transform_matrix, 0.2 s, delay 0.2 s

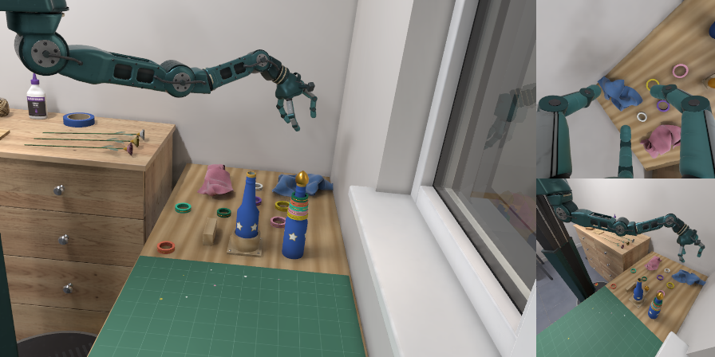R 825 -66 322, 39 -12 -91, -87 26 -41, 82, tips 0 -49 153, 43 25 152, -43 25 152. Base. Camera -141 -1241 759, 54 74 -40, 82 -56 9
matrix: -0.291 -0.875 0.387 0.825 -0.957 0.265 -0.121 -0.066 0.003 -0.406 -0.914 0.322; gripper: 0.082; thumb: 0.000 -0.049 0.153; index: 0.043 0.025 0.152; middle: -0.043 0.025 0.152
base: 0.000 0.000 0.000

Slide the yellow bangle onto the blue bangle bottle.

matrix: -0.291 -0.875 0.387 0.825 -0.957 0.265 -0.121 -0.066 0.003 -0.405 -0.914 0.282
